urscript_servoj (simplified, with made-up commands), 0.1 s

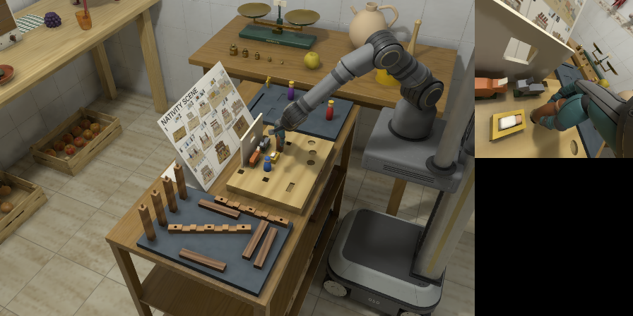R joints -51 38 -15 99 -38 50 116, 467 196 85, 0 0 -100, 64 -77 0, 23, tips 14 20 105, 18 56 106, 4 55 105. Torso joints 526. Base. Camera 35 1281 1052, 37 -65 -67, -89 -45 -5
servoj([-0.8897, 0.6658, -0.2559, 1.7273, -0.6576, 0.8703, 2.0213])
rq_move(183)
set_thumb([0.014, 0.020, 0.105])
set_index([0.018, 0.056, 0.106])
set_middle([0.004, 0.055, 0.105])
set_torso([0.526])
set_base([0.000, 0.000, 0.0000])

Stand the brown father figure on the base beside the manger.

servoj([-0.8889, 0.6696, -0.2569, 1.7288, -0.6586, 0.8627, 2.0249])
rq_move(231)
set_thumb([0.015, 0.027, 0.104])
set_index([0.018, 0.050, 0.105])
set_middle([0.004, 0.054, 0.105])
set_base([0.000, 0.000, 0.0001])
